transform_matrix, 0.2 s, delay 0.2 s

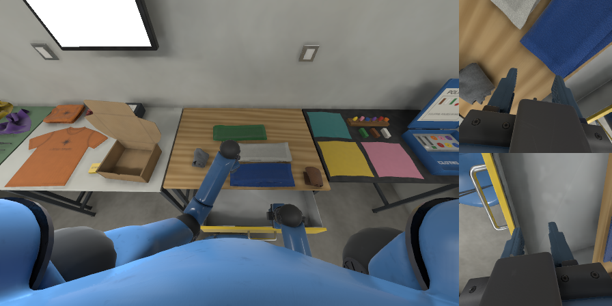R 259 -204 834, 19 0 -98, 98 0 19, 40. L 483 -2 917, 23 0 -97, -84 -50 -20, 56. Base. Head 0 56. Camera 101 0 1601, 56 0 -83, 0 -100 0
right matrix: 0.003 0.981 0.194 0.259 1.000 -0.003 0.001 -0.204 0.002 0.194 -0.981 0.834; gripper: 0.040
left matrix: 0.491 -0.840 0.230 0.483 -0.863 -0.505 -0.003 -0.002 0.118 -0.197 -0.973 0.917; gripper: 0.056
base: 0.000 0.000 0.000
head: 0.001 0.977

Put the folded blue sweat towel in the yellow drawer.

right matrix: 0.003 0.980 0.201 0.311 1.000 -0.001 -0.009 -0.245 -0.008 0.201 -0.980 0.859; gripper: 0.045
left matrix: 0.244 -0.941 0.236 0.473 -0.968 -0.249 0.007 -0.003 0.052 -0.230 -0.972 0.907
